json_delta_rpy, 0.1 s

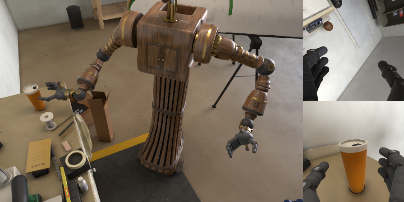R 372 -704 166, 26 -96 0, -96 -26 0, 102, tips 0 -61 145, 23 59 147, 0 59 147, -23 59 147. L 383 530 187, 98 -8 17, -2 84 55, 102, tips 0 60 145, 23 -59 146, 0 -59 146, -23 -59 146. Camera 1133 327 1165, -66 -25 -70, -36 93 1

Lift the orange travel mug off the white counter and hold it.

{"right": {"position": {"x": -0.7, "y": -0.2, "z": 0.0}}, "left": {"position": {"x": -3.9, "y": -15.8, "z": -0.1}, "rotation": {"roll": 2.6, "pitch": -0.3, "yaw": -3.4}}}
